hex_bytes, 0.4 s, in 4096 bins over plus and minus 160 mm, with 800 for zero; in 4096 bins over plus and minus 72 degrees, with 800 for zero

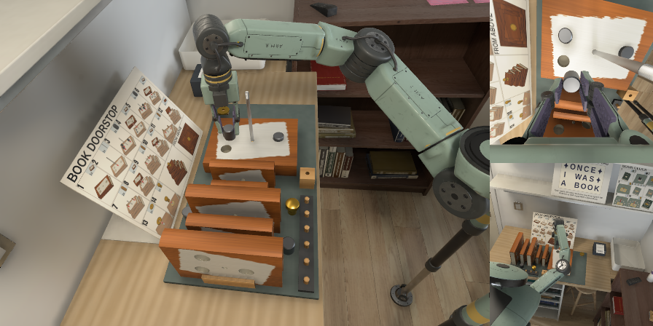R -99 536 594, 0 100 -1, 100 0 4, 30. Base. Camera 1570, -8 76 65, 100 10 0

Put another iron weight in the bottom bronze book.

8C9735A0A7FA7F9880FEB800800800
